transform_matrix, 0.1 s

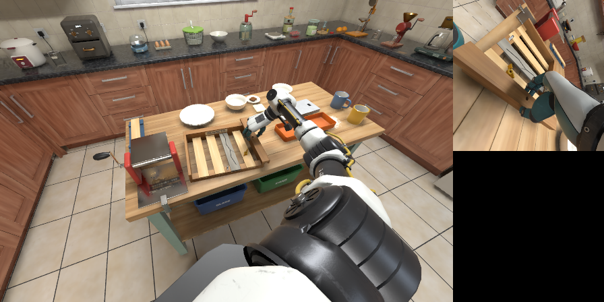R 435 -567 73, 22 -12 -97, 45 89 -1, 32, tips 15 22 124, 23 69 126, 6 69 125, -10 43 56, -22 42 51. Base. Head -41 48. Camera 50 -59 655, 51 -44 -74, -66 -75 0
matrix: -0.867 0.447 0.219 0.435 0.431 0.895 -0.117 -0.567 -0.249 -0.007 -0.969 0.073; gripper: 0.032; thumb: 0.015 0.022 0.124; index: 0.023 0.069 0.126; middle: 0.006 0.069 0.125; ring: -0.010 0.043 0.056; little: -0.022 0.042 0.051
base: 0.000 0.000 0.000
head: -0.719 0.831

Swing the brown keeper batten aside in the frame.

matrix: -0.867 0.447 0.219 0.435 0.431 0.894 -0.118 -0.567 -0.249 -0.008 -0.969 0.074; gripper: 0.017; thumb: 0.015 0.032 0.122; index: 0.023 0.064 0.125; middle: 0.006 0.063 0.123; little: -0.021 0.042 0.051
head: -0.716 0.831
